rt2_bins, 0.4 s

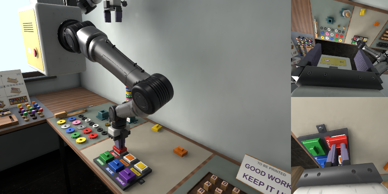R 147 -304 56, 0 0 -100, 100 0 0, 11. L 340 0 638, 0 0 -100, 0 -100 0, 94. Base. Camera -303 -949 583, 65 68 -34, 73 -69 2

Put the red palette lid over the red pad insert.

0 128 128 119 128 128 128 195 128 128 128 128 128 128 0 128 128 128
